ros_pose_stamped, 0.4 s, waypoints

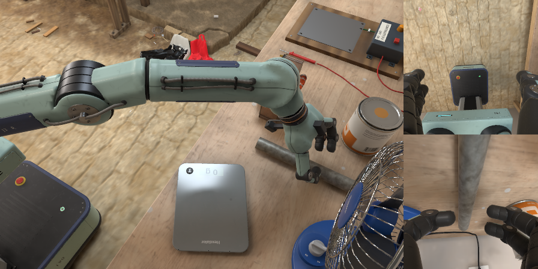R 519 -994 58, 14 -55 -82, 99 6 13, 47, tips 0 -35 159, 15 34 160, -15 34 160. L 530 -46 227, 0 0 -100, 0 -100 0, 152, tips 0 92 177, 15 -91 178, -15 -91 178. Camera 46 -936 734, 48 29 -83, 51 -86 0
right_pose: {position: {x: 0.5195, y: -0.9938, z: 0.0583}, orientation: {x: 0.667, y: 0.683, z: -0.154, w: 0.255}}
right_gripper: {position: 0.0466}
right_thumb: {thumb_x: 0.0000, thumb_y: -0.0355, thumb_z: 0.1587}
right_index: {index_x: 0.0152, index_y: 0.0336, index_z: 0.1597}
right_middle: {middle_x: -0.0152, middle_y: 0.0336, middle_z: 0.1597}
left_pose: {position: {x: 0.5301, y: -0.0459, z: 0.2273}, orientation: {x: -1.000, y: 0.000, z: 0.000, w: 0.000}}
left_gripper: {position: 0.1523}
left_thumb: {thumb_x: 0.0000, thumb_y: 0.0921, thumb_z: 0.1766}
left_index: {index_x: 0.0152, index_y: -0.0906, index_z: 0.1780}
left_middle: {middle_x: -0.0152, middle_y: -0.0906, middle_z: 0.1780}

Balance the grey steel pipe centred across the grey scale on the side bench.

right_pose: {position: {x: 0.5169, y: -0.9888, z: 0.0073}, orientation: {x: 0.670, y: 0.688, z: -0.144, w: 0.239}}
right_gripper: {position: 0.0469}
right_thumb: {thumb_x: 0.0000, thumb_y: -0.0356, thumb_z: 0.1590}
right_index: {index_x: 0.0152, index_y: 0.0338, index_z: 0.1597}
right_middle: {middle_x: -0.0152, middle_y: 0.0338, middle_z: 0.1597}
left_pose: {position: {x: 0.5300, y: -0.0456, z: 0.2274}, orientation: {x: -1.000, y: 0.000, z: 0.000, w: 0.000}}
